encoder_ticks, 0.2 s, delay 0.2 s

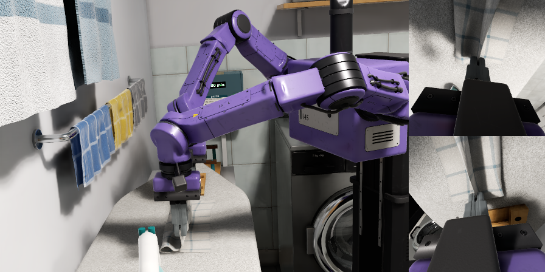R joints 135 -7 29 89 -5 -57 -12, 506 -29 188, 0 0 -100, 92 -39 0, 3. L joints 112 29 52 73 -38 -85 -55, 608 212 189, 1 0 -100, -92 39 0, 3. Torso joints 734. Base. Camera 852 1120 612, -32 -92 -23, -94 34 -7
3587,1964,2379,3065,1991,1394,1914,3,3320,2377,2639,2879,1611,1086,1420,3,734,0,0,2048

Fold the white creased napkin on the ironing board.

3589,1963,2380,3069,1991,1398,1915,6,3321,2380,2636,2887,1608,1091,1421,6,734,0,0,2048
